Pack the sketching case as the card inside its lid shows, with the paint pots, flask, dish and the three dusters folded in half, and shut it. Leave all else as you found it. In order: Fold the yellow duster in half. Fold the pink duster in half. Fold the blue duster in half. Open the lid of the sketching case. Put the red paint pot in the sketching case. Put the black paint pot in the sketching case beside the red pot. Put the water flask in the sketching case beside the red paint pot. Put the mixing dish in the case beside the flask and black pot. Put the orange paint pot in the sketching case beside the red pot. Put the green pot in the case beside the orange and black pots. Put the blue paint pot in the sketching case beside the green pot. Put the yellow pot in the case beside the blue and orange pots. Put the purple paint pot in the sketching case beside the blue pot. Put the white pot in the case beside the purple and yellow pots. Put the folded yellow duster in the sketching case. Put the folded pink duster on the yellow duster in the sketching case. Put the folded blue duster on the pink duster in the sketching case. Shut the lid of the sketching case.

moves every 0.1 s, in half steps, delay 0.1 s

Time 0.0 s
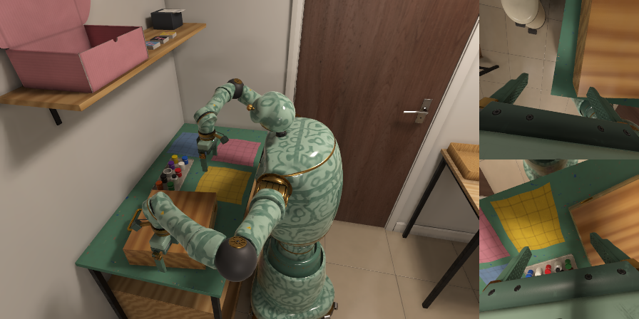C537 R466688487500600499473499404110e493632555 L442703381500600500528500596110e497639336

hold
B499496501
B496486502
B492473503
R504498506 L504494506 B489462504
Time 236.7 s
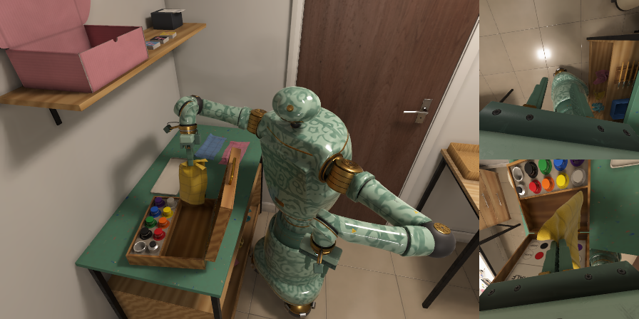C537 R450672462500595469499531595003e445648546 L557708369500600500417500556041e629662364

hold
hold
hold
hold
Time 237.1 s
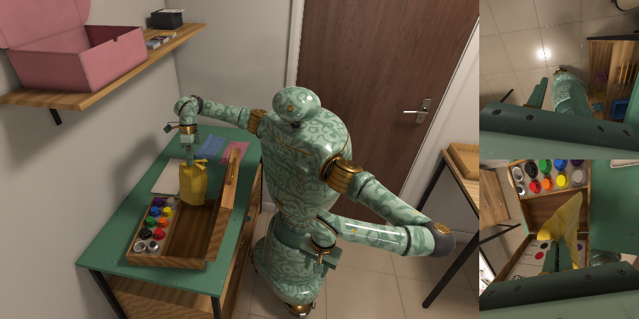C537 R450672462500595469499531595003e445648546 L557708369500600500417500556041e629662364

hold
hold
hold
hold
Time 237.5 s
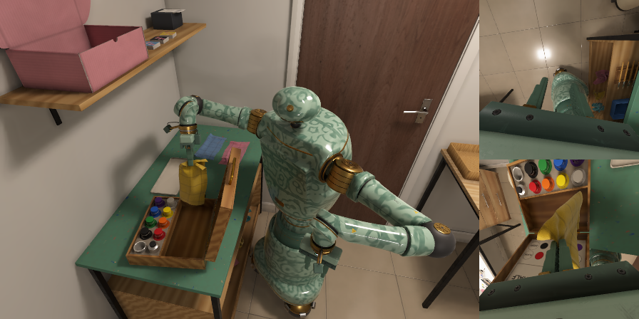C537 R450672462500595469499531595003e445648546 L557708369500600500417500556041e629662364

hold
R502500502
R504508502
R506518504502498500500
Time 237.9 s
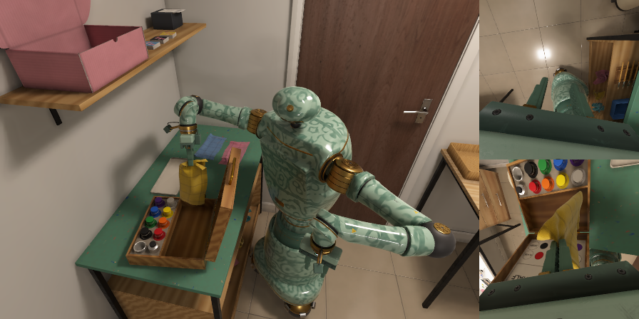C537 R451672462500595469499531595003e445648546 L557708369500600500417500556041e629662364

R506528506
R508534505502500500500
R510536505504500500500
R510538505
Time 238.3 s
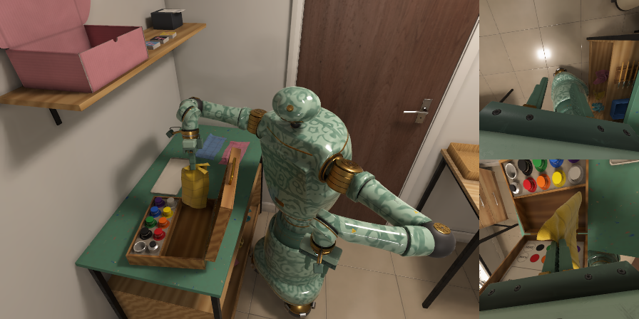C537 R452678463500595470499530595003e444651547 L557708369500600500417500556041e629662364

R508536501504500500500
R504534498
R501534492502500500500
R501532486504500500500
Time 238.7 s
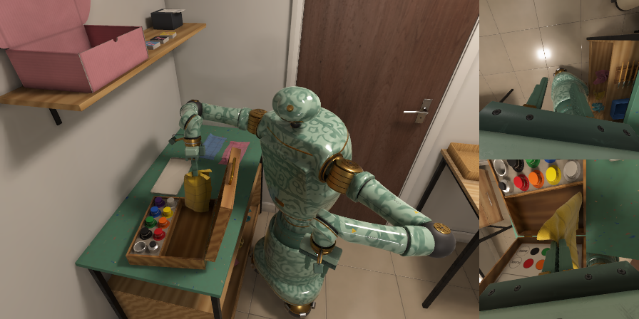C537 R453686463501596473499527596003e444654547 L557708369500600500417500556041e629662364

R499530482
R495530480504502502500
R494530478
R494528476504502500500
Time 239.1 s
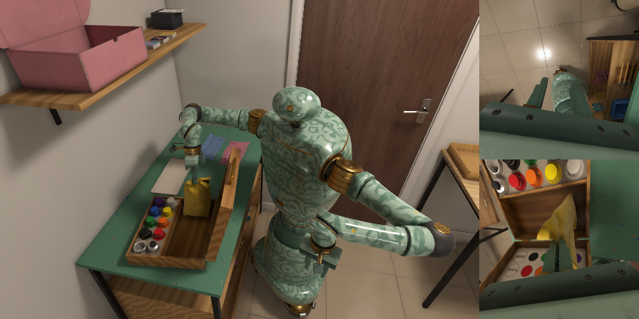C537 R453694459500597476500524597003e443657543 L557708369500600500417500556041e629662364

R496528476504502500500
R496528476
R496528474504500502500
R494528474504502502500
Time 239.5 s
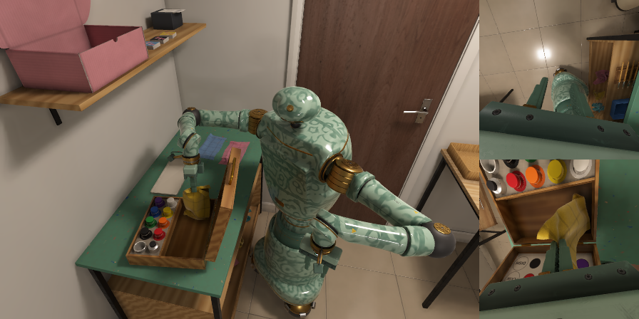C537 R451700453500598478501522598003e442659537 L557708369500600500417500556041e629662364

R494528474504502500500
R496526476504502500500
R496526476
R494526476504500502500
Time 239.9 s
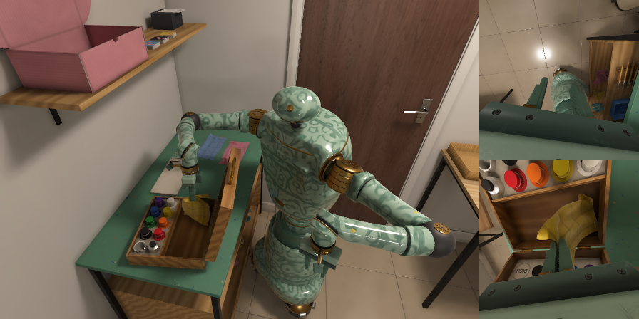C537 R450706447500598482502518598003e441661530 L557708369500600500417500556041e629662364

R494528474504500500500
R496526474504502500500
R496526476504502502500
R496528476504502502500
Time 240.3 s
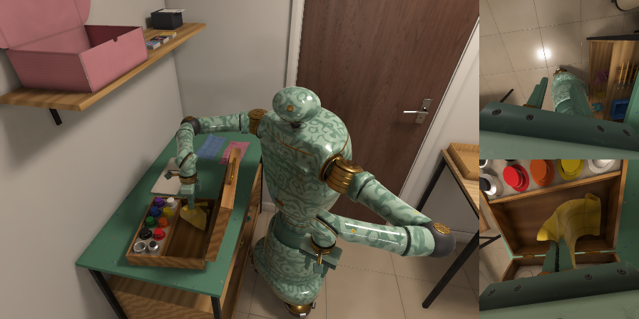C537 R449712442500599485503515599003e442663523 L557708369500600500417500556041e629662364

R494528474
R494526474504500500500
R496526474504502500500
R496526474504502502500
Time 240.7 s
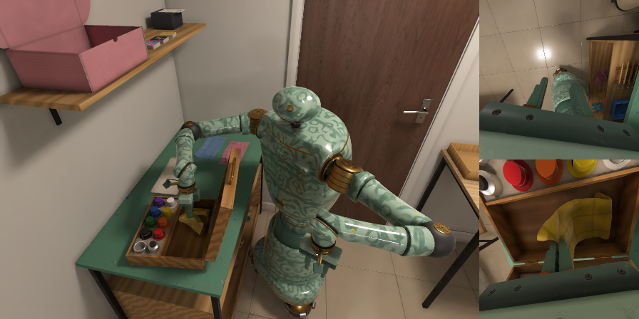C537 R448718436500599489504511599003e443666516 L557708369500600500417500556041e629662364

R496526476
R494528476504502500500
R494528476504502500500
R496526474504500500500
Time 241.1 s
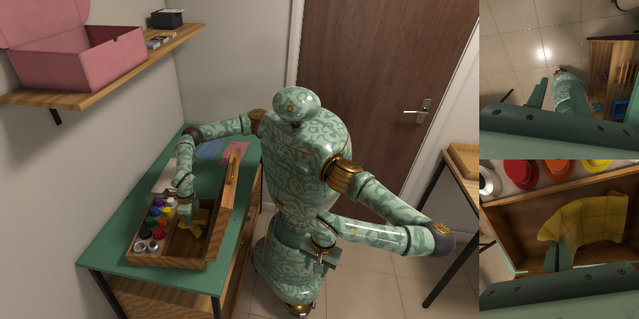C537 R447725430500600492506508599003e445668509 L557708369500600500417500556041e629662364

R496526474504500502500
R494526476504502502500
R494526476
R494524476502502500500
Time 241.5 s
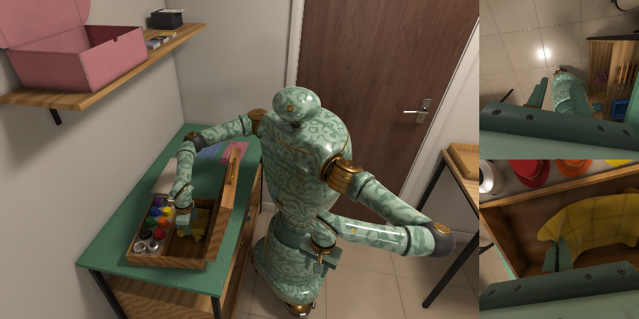C537 R446731425500600495506505600003e447671501 L557708369500600500417500556041e629662364

R497520480504502500500
R499514486
R500506494
hold
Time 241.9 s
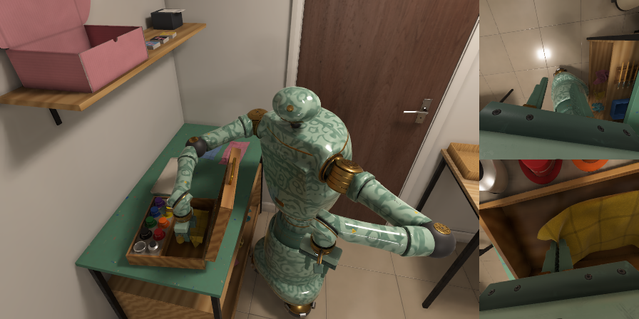C537 R445735421500600497507503600003e451673495 L557709369500600500417500556041e629662364

hold
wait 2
R500500496
R499502492502500502500
R499504490
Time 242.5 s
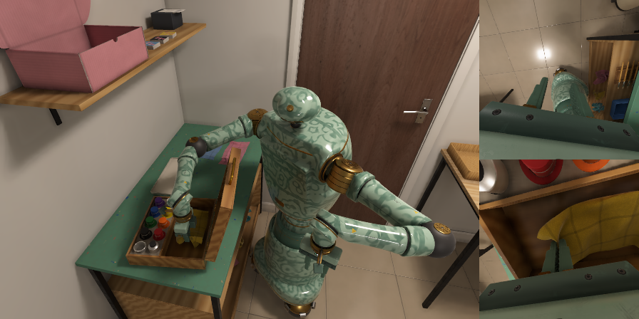C537 R445735421500600497507503600003e451673494 L557708369500600500417500556041e629662364

R499502490
R497504492
R499504492502500500500
R499504492
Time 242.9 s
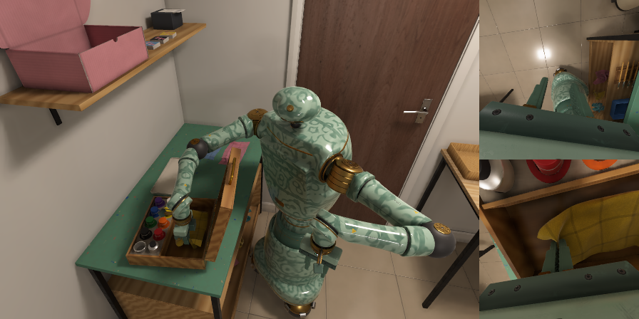C537 R444736418500600498507502600003e452673491 L557708369500600500417500556041e629662364

R497502490
R497504490
R499504490502500500500
R499504492
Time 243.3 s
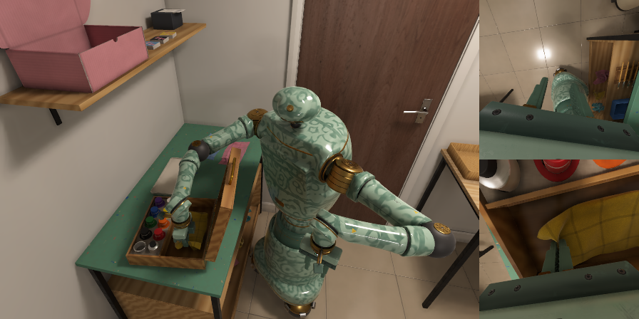C537 R444737416500600499507501600003e454674488 L557708369500600500417500556041e629662364

R499502490
R497504492502500502500
R499504492
R499504492502500500500
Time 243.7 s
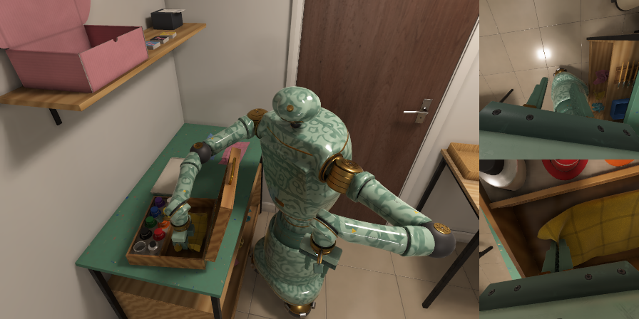C537 R444738414500600500507500600003e457674485 L557708369500600500417500556041e629662364

R499504492502500500500
R499506490502500500500
R497506492504500500500
R499504492
